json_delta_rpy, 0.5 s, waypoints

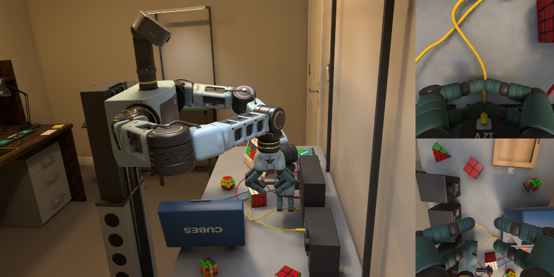R 447 -215 229, 0 0 -100, -100 -6 0, 23, tips 19 -20 109, 19 20 109, -19 20 109, -19 -20 109. L 496 17 35, 0 0 -100, 3 100 0, 0, tips 19 5 109, 19 -7 109, -19 -8 108, -19 6 108. Base. Camera 458 -1090 701, -19 93 -32, 98 17 -8

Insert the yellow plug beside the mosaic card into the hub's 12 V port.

{"right": {"position": {"x": -0.4, "y": 0.1, "z": 0.2}, "thumb": {"thumb_x": 0.0, "thumb_y": 0.3, "thumb_z": -0.5}, "index": {"index_x": 0.0, "index_y": 0.6, "index_z": 0.1}, "middle": {"middle_x": 0.0, "middle_y": 0.2, "middle_z": 0.0}, "ring": {"ring_x": 0.0, "ring_y": -0.2, "ring_z": 0.1}}, "left": {"position": {"x": 17.4, "y": -0.6, "z": 0.2}, "rotation": {"roll": -0.1, "pitch": -0.2, "yaw": 0.0}, "thumb": {"thumb_x": 0.0, "thumb_y": -9.0, "thumb_z": -7.9}, "index": {"index_x": 0.0, "index_y": 13.6, "index_z": -10.9}, "middle": {"middle_x": 0.0, "middle_y": 12.0, "middle_z": -10.0}, "ring": {"ring_x": 0.0, "ring_y": -11.9, "ring_z": -10.0}}, "base": {"forward": -0.2, "left": 0.0, "turn_left": 0.0}}
